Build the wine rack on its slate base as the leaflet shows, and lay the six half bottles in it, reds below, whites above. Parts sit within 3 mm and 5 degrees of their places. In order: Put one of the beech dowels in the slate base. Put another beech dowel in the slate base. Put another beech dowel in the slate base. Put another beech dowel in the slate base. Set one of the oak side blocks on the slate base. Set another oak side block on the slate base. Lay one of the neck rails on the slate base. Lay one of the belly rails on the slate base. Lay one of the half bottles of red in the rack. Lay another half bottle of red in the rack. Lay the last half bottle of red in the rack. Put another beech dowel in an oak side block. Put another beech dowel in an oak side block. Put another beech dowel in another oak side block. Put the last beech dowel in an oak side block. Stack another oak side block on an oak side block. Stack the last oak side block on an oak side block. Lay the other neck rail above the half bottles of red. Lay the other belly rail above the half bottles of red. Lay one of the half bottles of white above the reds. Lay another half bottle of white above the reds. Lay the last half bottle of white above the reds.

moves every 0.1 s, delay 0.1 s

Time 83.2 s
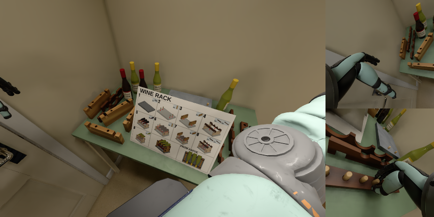C548 R615643328499600500441500581018t512524604i520554605m505555605e611531299 L401558306500600500552500415081t513510603i518411604m503410605e375524222 E468546

Rt500504500i500495500m500495500
Ri500495500
Rt500504500i500494500m500495500
Rt500504500i500494500m501495500
Rt500499500i500499500m500495500
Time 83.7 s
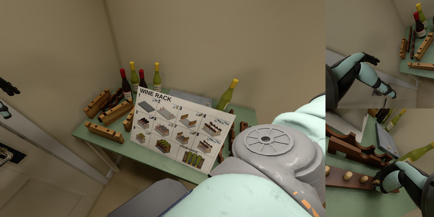C548 R615643328499600500441499581007t513528604i520548606m505549605e611531299 L401558306500600500552500415081t513510603i518411604m503410605e375524222 E468546

Rt501505498i499497498m500498498
Rt501511496i498495497m499497497
Rt501512496
R499492499
R499481499m500496498
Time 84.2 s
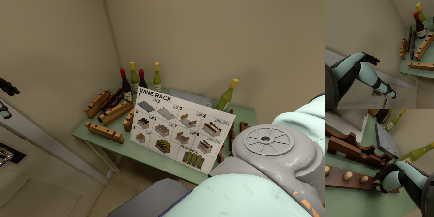C548 R615643328499600500441499581004t513530604i520546605m505547605e611531299 L401558306500600500552500415081t513510603i518411604m503410605e375524222 E468546

R495475509501502500500i499494498e501481483
R487477526501504500500t501510497m500495498e497485493
R481481539501505500500i498494498
R478483544502506500500
R476483545502507500500t502511497i498494498
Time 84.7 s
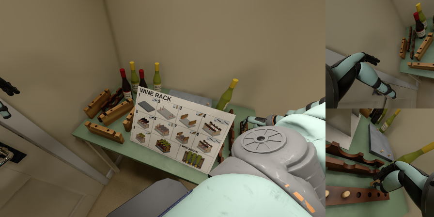C548 R610633338500600501445499584003t512531604i521545605m505547605e611523294 L401557306500600500552500415081t513510603i518411604m503410605e375524222 E468546

R474485543501508500500t502512496i498493497m500493497
R472487542501508500500
R470490540502508501500t502513495i498492497
R466493538501508501500m500492496
R464497536500508500500
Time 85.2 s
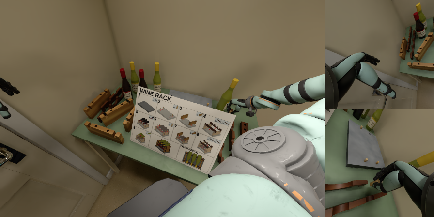C548 R595626362499600503458497591003t513531604i520546605m505547605e610524298 L401557306500600500552500415081t513510603i518411604m503410605e375524221 E468546

R463501534500509500500
R460503532500509500500
R457505530500509500500e484517530
R456508528499510500500e478516534
R455507527498511500500
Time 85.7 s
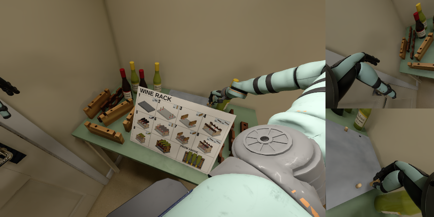C548 R574629380499600501474499597003t513531604i520546605m505547605e605534311 L401557306500600500552500415081t513510603i518411604m503410605e375524221 E468546

R454507525498512499500
R454504526498513499500
R455502527498514499500
R456499528498515499500
R456497528499516499500e452510528
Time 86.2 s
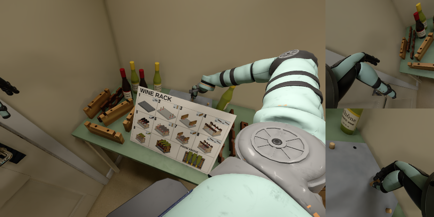C548 R549632396499600496498504600003t513531604i520546605m505547605e588542328 L401557305500600500552500415081t513510603i518411604m503410605e375524221 E468546

R456498526501515499500e449508524
R457501522503514499500t500512496
R460504517504513499500
R466506512504511499500
R475506507503508499500
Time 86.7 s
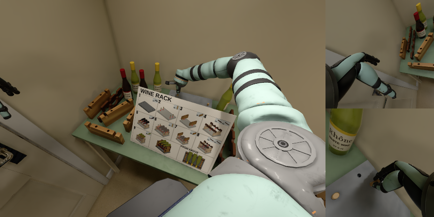C548 R526634409499600497526503597003t513531604i520546605m505547605e563549340 L401558305500600500552500415081t513510603i518411604m503410605e375524221 E468546

R485507504502505499500
R493506501
hold
R500499499501500500500
hold
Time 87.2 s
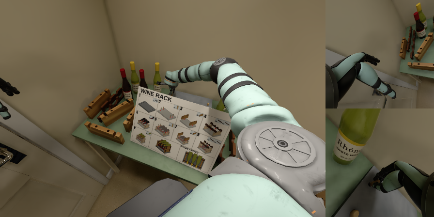C548 R518637412500600500534500594003t512531604i520545605m505547605e553554342 L401558305500600500552500415081t513510603i518411604m503410605e376524221 E468546

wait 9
R501498499
hold
hold
R500499499
R499500499500500497500
